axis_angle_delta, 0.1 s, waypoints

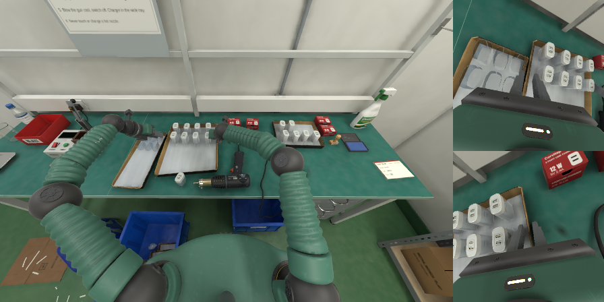R 734 58 776, 58 16 -80, 2 -98 -17, 22. L 693 382 837, 53 -24 -82, -4 -97 25, 22. Base. Head 0 52. Camera 109 3 1451, 61 0 -79, 0 -100 0

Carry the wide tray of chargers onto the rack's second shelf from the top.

right position: -0.1 0.0 0.0; gripper: 0.0
left position: 0.0 0.0 0.0
head: -0.2 -0.1
